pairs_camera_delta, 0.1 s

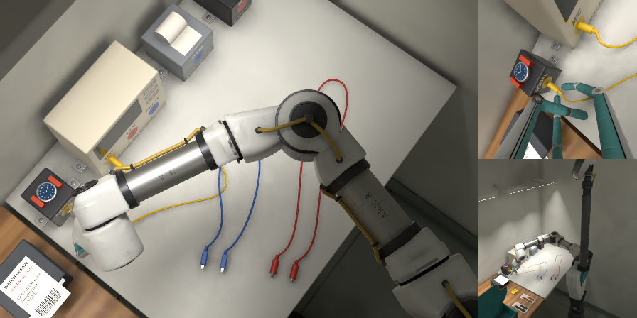R -313 119 1400, -39 -5 92, 69 65 33, 45, tips 0 54 154, 14 8 200, -15 8 199. Base. Camera 2263, 0 -28 -96

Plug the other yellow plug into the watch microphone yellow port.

position x=+1 y=+0 z=-1 grip=-1 thumb thumb_x=+0 thumb_y=-1 thumb_z=+0 index index_x=-1 index_y=+0 index_z=+0 middle middle_x=+1 middle_y=+0 middle_z=+0 | base forward=+0 left=+0 turn_left=+0.0
